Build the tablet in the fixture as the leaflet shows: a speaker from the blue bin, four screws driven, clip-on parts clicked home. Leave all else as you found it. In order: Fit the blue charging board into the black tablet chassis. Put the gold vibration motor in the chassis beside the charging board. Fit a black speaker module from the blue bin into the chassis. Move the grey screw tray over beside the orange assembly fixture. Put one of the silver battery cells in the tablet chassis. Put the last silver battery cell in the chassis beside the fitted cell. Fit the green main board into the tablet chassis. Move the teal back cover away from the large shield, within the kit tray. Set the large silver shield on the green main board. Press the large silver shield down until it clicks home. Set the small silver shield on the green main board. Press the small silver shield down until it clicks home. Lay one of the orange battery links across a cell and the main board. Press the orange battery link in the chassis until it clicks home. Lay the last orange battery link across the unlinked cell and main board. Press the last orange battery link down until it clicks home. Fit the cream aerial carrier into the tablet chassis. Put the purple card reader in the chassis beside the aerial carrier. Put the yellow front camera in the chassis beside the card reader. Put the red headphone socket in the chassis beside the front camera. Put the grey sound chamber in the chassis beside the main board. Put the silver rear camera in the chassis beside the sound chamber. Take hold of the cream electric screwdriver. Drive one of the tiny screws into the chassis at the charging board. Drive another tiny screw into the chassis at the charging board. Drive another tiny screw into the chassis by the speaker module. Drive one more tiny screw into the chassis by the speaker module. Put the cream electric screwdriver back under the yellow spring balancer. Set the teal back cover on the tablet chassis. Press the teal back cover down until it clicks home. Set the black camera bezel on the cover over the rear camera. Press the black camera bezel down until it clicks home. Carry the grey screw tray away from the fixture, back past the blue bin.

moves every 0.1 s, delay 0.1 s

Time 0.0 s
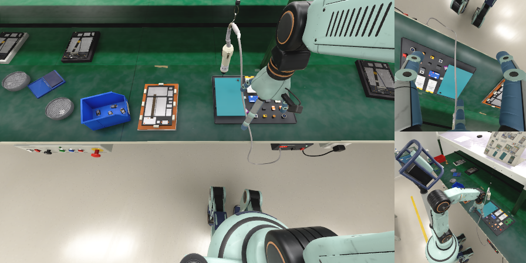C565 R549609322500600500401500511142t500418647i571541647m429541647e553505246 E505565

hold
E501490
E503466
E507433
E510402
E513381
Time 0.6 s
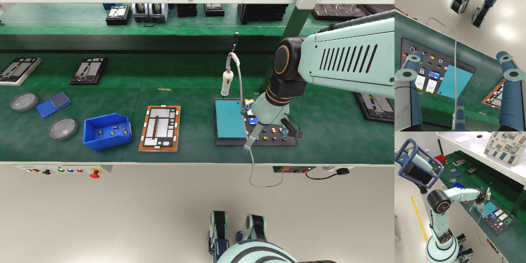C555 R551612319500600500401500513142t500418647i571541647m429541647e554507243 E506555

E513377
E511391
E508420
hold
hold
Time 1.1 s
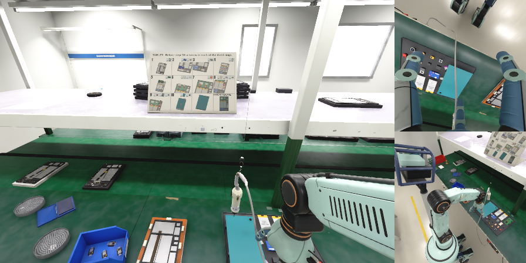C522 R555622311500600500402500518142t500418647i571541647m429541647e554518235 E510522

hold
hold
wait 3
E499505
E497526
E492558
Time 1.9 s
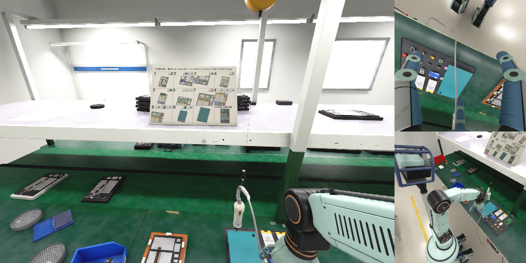C521 R555623311500600500402500518142t500418647i571541647m429541647e554518235 E510521

E488590
E485610
E485612
E488594
E492561
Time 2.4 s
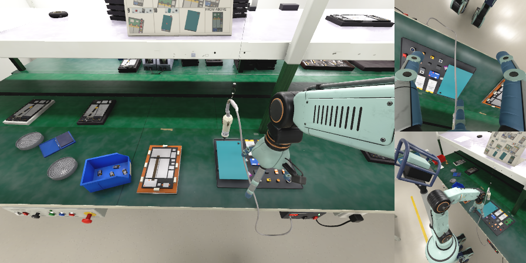C549 R550613318500600500401500512142t500418647i571541647m429541647e554509242 E506549

hold
hold
hold
hold
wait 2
R502492501500501500500t500504500i496498500m504498500
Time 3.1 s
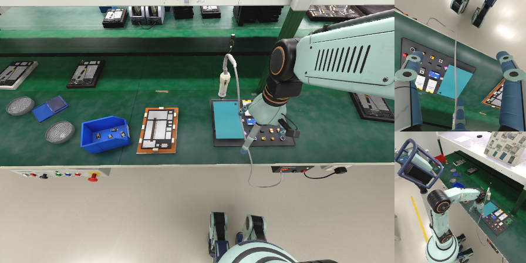C558 R549611321500600500401500511142t500418647i571541647m429541647e553507245 E505558

R504485502500503500500t500512500i490494500m510494500
R508483505500507500500i490494500m510494500
R512484507500511500500t500509499i491495499m509495499
R516484510500514500500t500506500i491495500m509495500
R519485511500515500500t500506500i490495500m510495500
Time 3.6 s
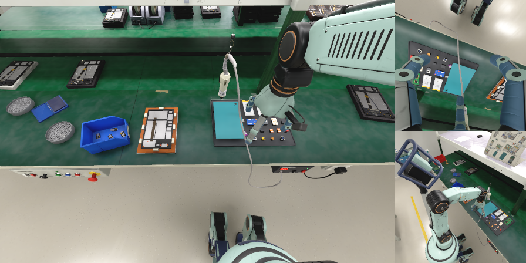C558 R552604323500600500402500521122t500431647i559534647m441534647e553506243 E505558

R521488514500516500500t500506500i490494500m510494500
R520493517500516500500t500507500i490494500m510494500
R517501519500515500500t500507500i490494500m510494500
R514509521500515500500t500508500i490494500m510494500
R510515521500516499500t500508500i490494500m510494500
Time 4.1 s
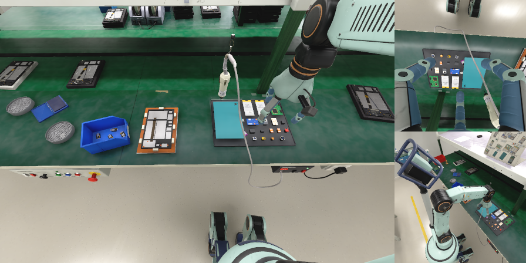C558 R562599330499600500412500548092t500441647i544526647m456526647e554508249 E505558

R506519520500516499500t500509500i490494500m510494500
R503521519500516500500t500509500i496497500m505497500
R502522518501516500500t500511500i495497500m505497500
R501522517501516500500t500512500
R501523517501516500500t500503499i493496498m507496498
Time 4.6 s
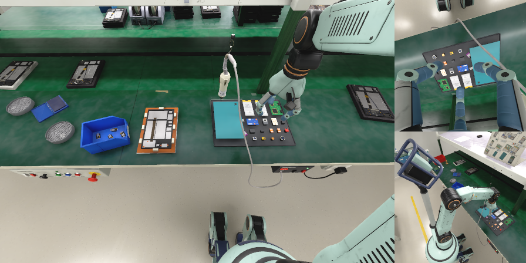C558 R566609341500600499431500572065t500455647i533519647m467519647e556512263 E505558

R501523517500516500500t500513496i481489493m519489493
R501523517500515500500t500506499i494497498m506497498
R501523517501515500500t500514497i489494496m511494496
R501522517501516500500t500496502i511507504m489507504
R501522517501516500500
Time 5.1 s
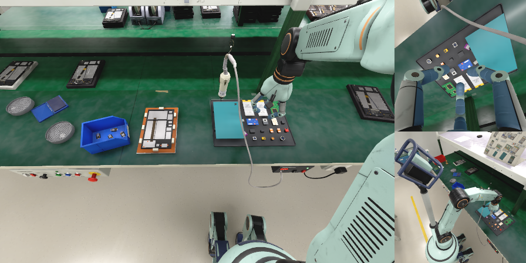C558 R567622350500600499455501589035t500470644i520511643m480512643e557519275 E505558

R500522517500516500500
R500523517500516500500
R501522517501515500500
R501520515501514500500m499500500
R501517513500512500500
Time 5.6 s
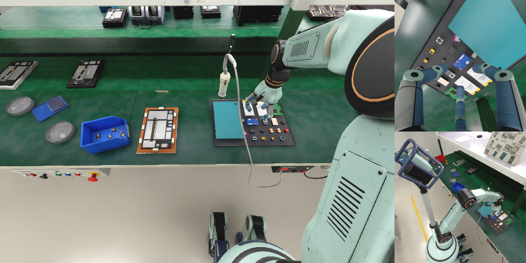C558 R567634360500600500484500599055t500464646i531518647m470518647e558527286 E505558

R499515510500509500500
R497513507501506500500
R495510503501504500500
R495507498
R496504498
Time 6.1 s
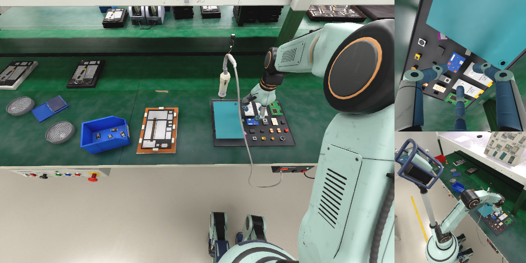C558 R566642365500600500500500600055t500464646i531518647m469518647e558532292 E505558

hold
hold
hold
hold
R504503498t500505500i496497500m504498500
R507506496
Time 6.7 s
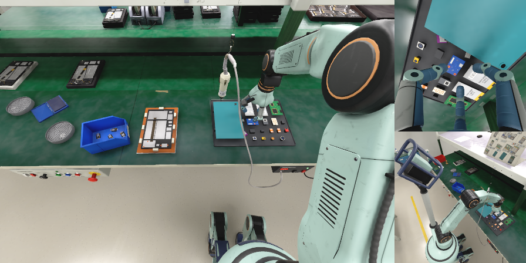C558 R566643364500600500500500600055t500464646i531518647m469518647e558532292 E505558

R505509497500501500500t500501500i499499500m501499500
R501510499t500503499i494497498m506496498
R500512500t500501500i499499500m501499500
R500513500t500504500i495497499m505497499
R500512501t500500501i501501501m499501501
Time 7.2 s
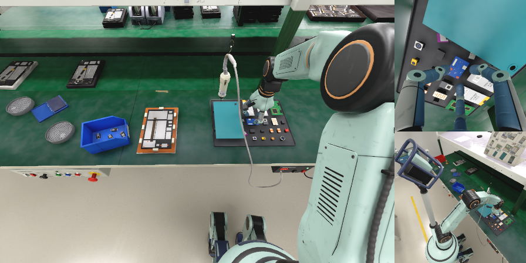C558 R567649363500600500501500600044t500470646i525514646m474515646e559534293 E505558

R500510500
R500507500
R500505500
hold
Ri501500500
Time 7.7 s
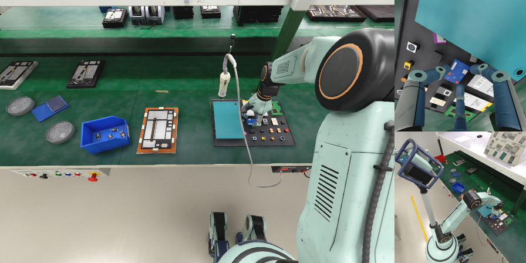C558 R567653363500600500501500600044t500470647i526515647m474515647e559536296 E505558

Rt500501500i499499500m501499500
Rt500505498i494496498m506497498
Rt500507498i492495497m508495497
hold
Ri495497498
Rt500503499m503497499
Rm503497499
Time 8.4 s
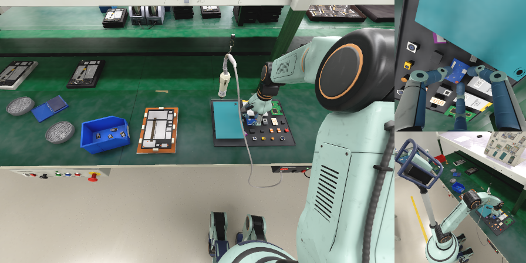C558 R567652363500600500501500600033t500474645i520512645m480513645e559536296 E505558

hold
R500500500
hold
hold
R500499500
hold
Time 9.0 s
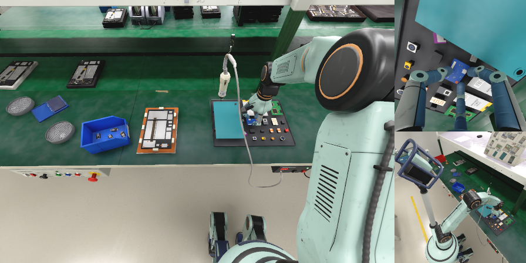C558 R567652363500600500501500600032t500474645i519512645m481513645e559536296 E505558

hold
R500499500
R500498500
R500497500
R500495500
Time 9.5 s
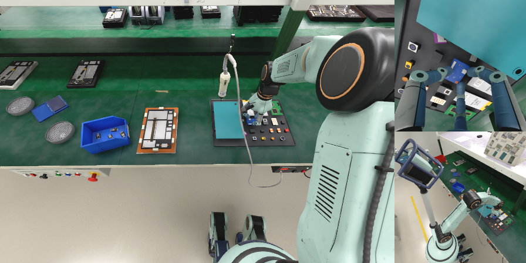C558 R567652363500600500501500600031t500474645i519512644m481512645e559536295 E505558

R500494500
R500492500
R500490500
R500490500
R500494500
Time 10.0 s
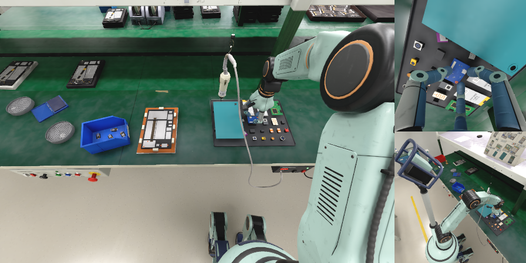C558 R567647363500600500501500600031t500474645i519512644m481512645e559534294 E505558

hold
hold
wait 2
R503488500
R506475497500498500500
R506465483500488500500
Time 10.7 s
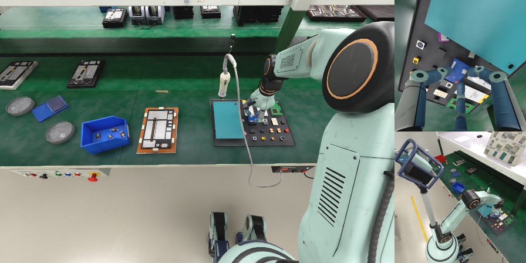C558 R568645363500600500501500600031t500474645i519512644m481512645e559533292 E505558

R505461467500477500500
R503458459500472499500
R501456456499471499500
R501456456499471500500
R501458457499471500500
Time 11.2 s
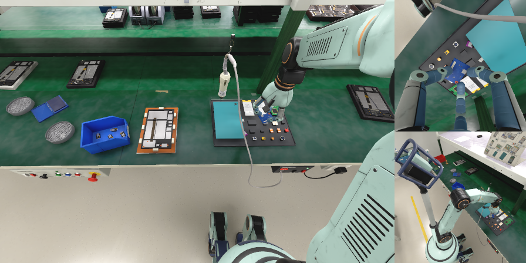C558 R569623346500600501462499593031t500474645i519512644m481512645e557517272 E505558

R500457457499471500500
R495458458499471500500
R480463465499471500500
R463469473499471499500
R450480486498471499500
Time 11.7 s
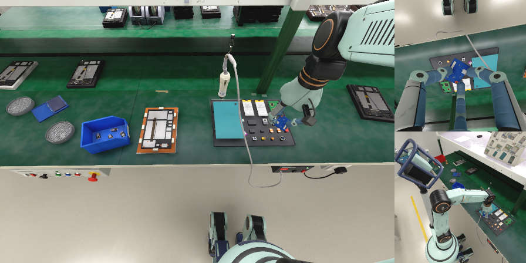C558 R566601325500600501420499560031t500474645i518512644m481512645e553506244 E505558

R443492498498471500500
R439498506499470501500
R438501507500470501500
R437504507500471501500
R438508506499471501500
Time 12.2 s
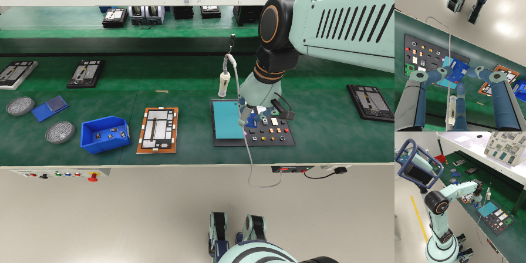C558 R536596323501600500400501509031t500474645i518512644m481512645e554506243 E505558

R440514506499471501500
R441521505500470501500
R443527503500471501500
R446531502500471502500
R448534503501471502500
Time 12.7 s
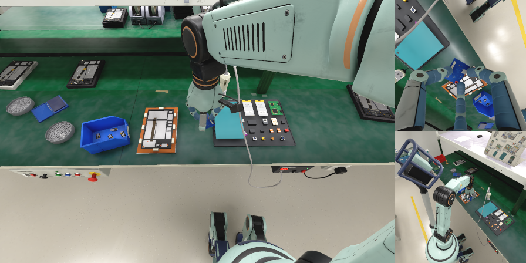C558 R505604327502600499410501456031t500474645i518512644m481512645e545510258 E505558

R448536502501471501500
R449535502500472501500
R449535501500471501500
R449535501500471501500
R449535501500471501500
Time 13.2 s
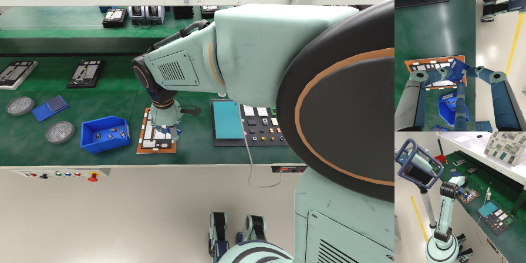C558 R477623329501600500446500416031t500474645i518512644m481512645e528520272 E505558

R449536502501471501500
R452537502501472501500
R465535501500478501500
R480531500500486501500
R492523500501493501500
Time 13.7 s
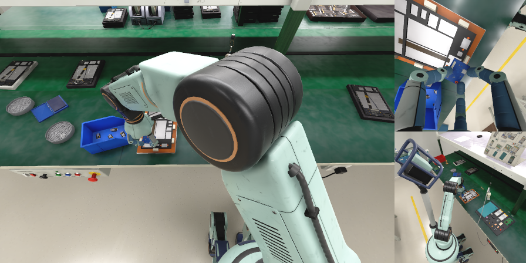C558 R453641330501600499493499400031t500474645i518512644m481512645e510536281 E505558

R497514500
R499507500
hold
hold
hold
hold
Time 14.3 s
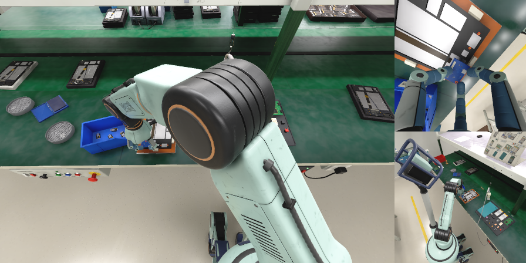C558 R451648330500600500499500400031t500474645i518512644m481512645e507539283 E505558

R501502504
R502504507
R501505506
R500505502
R500504500
R500503499
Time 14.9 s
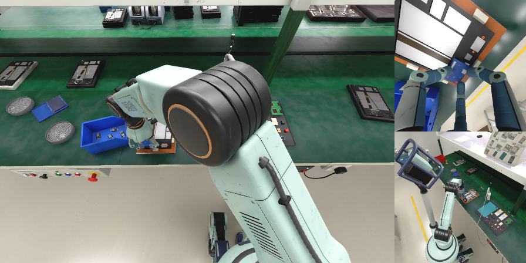C558 R451650332500600500499500400031t500474645i518512644m481512645e506541284 E505558

R500503500
R500503500
hold
Ri499498500
Rt500501500i501499501m499499500
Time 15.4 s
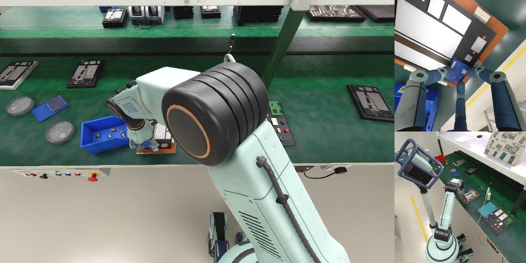C558 R451651332500600500499500400031t500474645i518512644m481512645e506541285 E505558

Rt500497501i506502502m495502502
Rt500495501i509503502m492503502
Rt500495501i509504502m493504502
Ri510505502
Ri510505502m498501500
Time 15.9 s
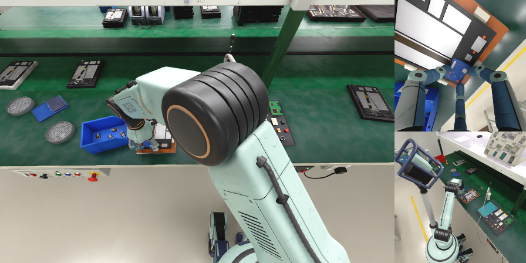C558 R451651332500600500499500400040t500470646i521512645m475515647e506541284 E505558

Ri510505503
Ri511506503
Ri512506503
Ri512507503
Ri513507504
Ri513507504
Ri514507504
R502501499i515508504
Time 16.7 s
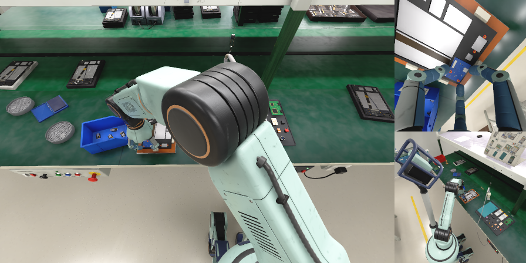C558 R451651333500600500499500400044t500469647i524514645m473516647e506541284 E505558

R502499499i515508504
R502497499i515508504
R501495499i511506502
R500492500i505502500
R500490500i493496498
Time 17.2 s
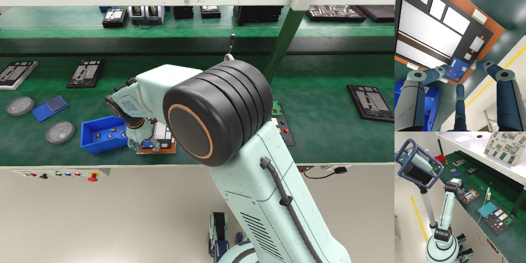C558 R451649332500600500499500400055t500469647i538522649m473516647e506540284 E505558

R500493500i489494498
Ri490495498
hold
hold
hold
R498501502500514501500
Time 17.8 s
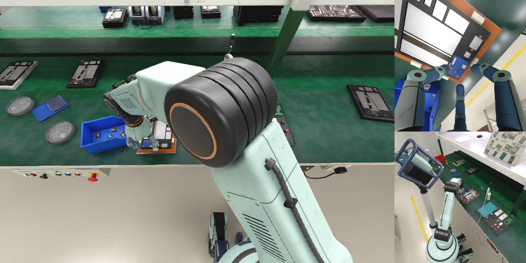C558 R451646332500600500499500400047t500469647i528516647m473516647e507539283 E505558

R496501504501528502500
R496501504502532502500
R496501504502533502500
R496501504502533502500
R496501504503532502500
